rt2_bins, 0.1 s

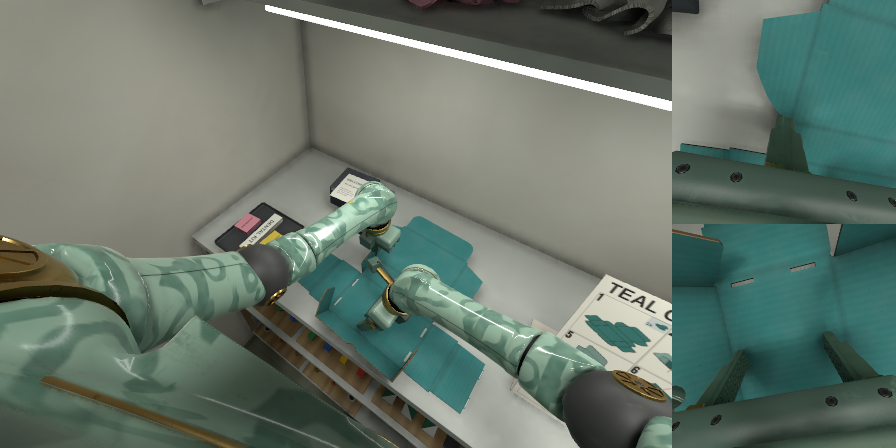R 397 110 867, 6 34 -94, 98 -18 0, 87. L 544 178 899, 18 -4 -98, -18 -98 0, 0. Base. Camera 88 37 1550, 56 32 -76, 50 -87 0

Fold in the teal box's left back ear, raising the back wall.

0 128 128 128 128 128 128 52 123 129 132 127 121 128 255 128 128 128
